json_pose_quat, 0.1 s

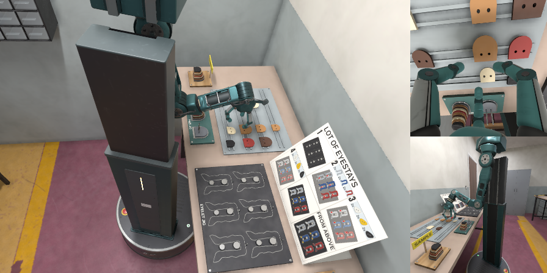R 214 -330 60, 0 1 -100, -96 28 0, 63, tips 0 -40 152, 34 20 153, -34 20 153. Base. Camera -618 -240 979, 60 4 -80, 19 -98 10
{"arm": {"position": [0.214, -0.330, 0.060], "rotation": [0.001, -0.598, 0.801, 0.002], "gripper": 0.063, "thumb": [0.000, -0.040, 0.152], "index": [0.034, 0.020, 0.153], "middle": [-0.034, 0.020, 0.153]}, "base": [0.000, 0.000, 0.000]}

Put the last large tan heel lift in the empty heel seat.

{"arm": {"position": [0.210, -0.363, 0.041], "rotation": [-0.001, -0.599, 0.801, -0.002], "gripper": 0.064, "thumb": [0.000, -0.040, 0.153], "index": [0.035, 0.020, 0.153], "middle": [-0.035, 0.020, 0.153]}}
